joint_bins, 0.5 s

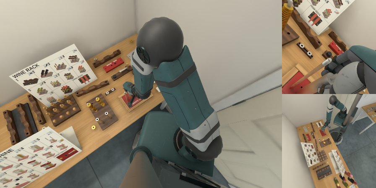R joints -58 41 138 -37 -1, 267 358 152, 2 1 -100, 52 85 2, 17, tips 15 31 125, 24 63 125, 7 64 125. Torso joints 798. Base. Head 18 69. Camera -7 191 924, 34 11 -93, 31 -95 0

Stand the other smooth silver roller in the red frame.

128 133 127 124 128 5 128 128 128 128 128 128 128 128 128 128 128 128 128 128 128
